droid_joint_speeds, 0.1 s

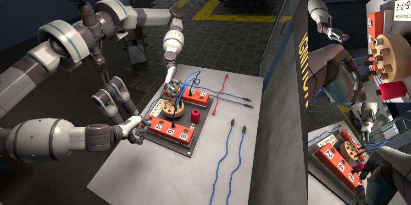R joints 42 86 -51 121 125 -37 -90, 497 -301 191, 40 22 -89, -3 97 23, 6, tips 24 39 133, 26 77 135, 8 54 93. L joints 75 61 -99 132 -13 -19 12, 533 36 175, 85 -27 -46, 24 96 -11, 0, tips 25 -44 134, 27 -72 136, 9 -56 78. Torso joints 562. Base. Camera 800 -596 807, -43 57 -70, 87 48 -14

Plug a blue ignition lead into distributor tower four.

[0.01, 0.00, 0.00, 0.01, -0.01, 0.00, 0.02, 0.95, 0.000, 0.000, 0.000, 0.000, 0.000, 0.000, 0.000, 0.000, 0.000, 0.78, -0.06, -0.45, 0.22, 1.46, -0.42, -0.46, 1.00, 0.005, -0.020, -0.015, 0.001, 0.013, -0.009, 0.000, 0.000, 0.000, -0.002, 0.000, 0.000, 0.00]
